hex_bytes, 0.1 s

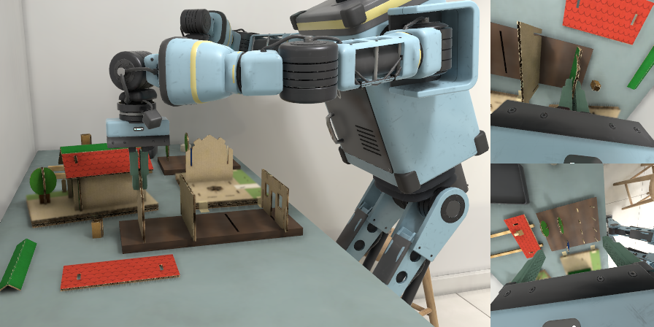R -140 158 1491, 2 100 1, 96 -2 27, 110. L -196 263 902, 0 100 0, -96 0 -28, 3. Base. Camera 361, 0 24 97, 100 -1 0

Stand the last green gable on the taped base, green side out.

8008008008008008000008018007BD800800800FE3800800800
